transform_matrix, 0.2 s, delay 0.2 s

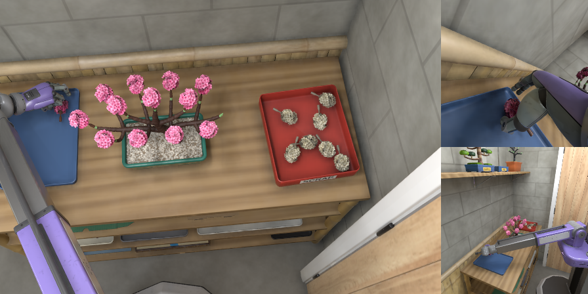R 864 -5 780, 8 -33 -94, 22 -91 34, 60, tips 15 10 122, 24 85 123, 6 85 123, -9 32 78, -18 32 70. Base. Camera 9 -212 2053, 36 -15 -92, -39 -92 0
matrix: 0.972 0.221 0.076 0.864 0.234 -0.915 -0.329 -0.005 -0.004 0.338 -0.941 0.780; gripper: 0.060; thumb: 0.015 0.010 0.122; index: 0.024 0.085 0.123; middle: 0.006 0.085 0.123; ring: -0.009 0.032 0.078; little: -0.018 0.032 0.070
base: 0.000 0.000 0.000

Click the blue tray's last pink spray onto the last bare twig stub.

matrix: 0.972 0.221 0.076 0.864 0.234 -0.915 -0.329 -0.007 -0.004 0.337 -0.941 0.772; gripper: 0.049; thumb: 0.015 0.014 0.122; index: 0.024 0.076 0.123; middle: 0.006 0.076 0.123; ring: -0.009 0.031 0.077; little: -0.018 0.032 0.071
